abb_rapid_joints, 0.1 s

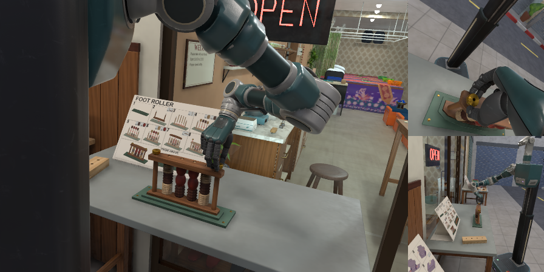R joints 27 55 -38 92 89 -104 -118, 385 -286 176, 3 -2 -100, -80 60 -4, 21, tips 15 29 124, 24 66 125, 7 64 125, -10 40 66, -21 39 59. Torso joints 883. Base. Camera -457 -191 504, 96 -5 -28, -3 -100 9
MoveAbsJ [27.1,54.6,-37.6,92.1,89.1,-103.6,-117.6], vmax, fine, tool0;
g_MoveTo 21.1;
Set_thumb [15.1,29.0,124.1];
Set_index [23.9,65.7,125.3];
Set_middle [6.6,64.4,125.0];
Set_ring [-9.9,40.1,66.0];
Set_little [-20.9,39.3,59.4];
Set_torso [883.5];
Set_base [0.0,0.0,0.0];

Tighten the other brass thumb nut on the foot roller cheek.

MoveAbsJ [23.6,56.5,-34.1,92.8,91.9,-98.2,-109.7], vmax, fine, tool0;
g_MoveTo 4.1;
Set_thumb [16.0,39.6,121.6];
Set_index [22.9,60.4,123.6];
Set_middle [5.6,60.9,123.5];
Set_ring [-10.3,40.1,64.0];
Set_little [-20.9,39.3,56.4];
Set_base [0.0,-0.1,0.0];
